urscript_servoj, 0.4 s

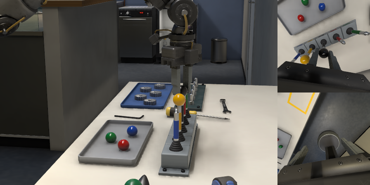R joints 129 -2 -104 94 -71 38 -172, 457 19 272, 0 0 -100, 0 -100 0, 110. L joints -45 142 1 77 -38 43 -50, 534 591 164, 0 1 -100, -14 99 1, 31. Torso joints 666. Camera 1467 -194 456, -80 55 -24, 57 82 -1
servoj([2.2533, -0.0418, -1.8235, 1.6353, -1.2358, 0.6622, -3.0102]) # right
rq_move(0) # right
servoj([-0.7899, 2.4713, 0.0129, 1.3477, -0.6678, 0.7586, -0.8667]) # left
rq_move(183) # left
set_torso([0.666])

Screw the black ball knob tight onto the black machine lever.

servoj([-0.7875, 2.4832, -0.0149, 1.3549, -0.6295, 0.7670, -1.8003]) # left
rq_move(255) # left
